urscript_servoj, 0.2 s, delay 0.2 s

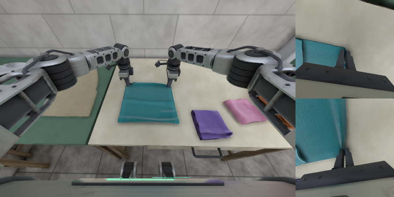R joints 82 14 -102 47 95 -76 126, 573 -135 795, -4 0 -100, 100 -3 -4, 7. L joints 79 11 -94 41 88 -79 -61, 583 129 795, -3 0 -100, 100 -3 -3, 6. Torso joints 372. Base. Head 0 52. Camera 114 0 1238, 62 0 -79, 0 -100 0
servoj([1.4256, 0.2380, -1.7772, 0.8229, 1.6520, -1.3322, 2.1915]) # right
rq_move(240) # right
servoj([1.3709, 0.1891, -1.6361, 0.7243, 1.5360, -1.3843, -1.0561]) # left
rq_move(240) # left
set_torso([0.372])
set_base([0.000, 0.000, 0.0000])
set_head([0.0013, 0.9071])

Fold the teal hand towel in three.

servoj([1.4191, 0.2379, -1.7815, 0.8289, 1.6500, -1.3336, 2.1982]) # right
rq_move(237) # right
servoj([1.3646, 0.1915, -1.6363, 0.7279, 1.5370, -1.3860, -1.0550]) # left
rq_move(252) # left
set_base([0.000, 0.000, -0.0001])
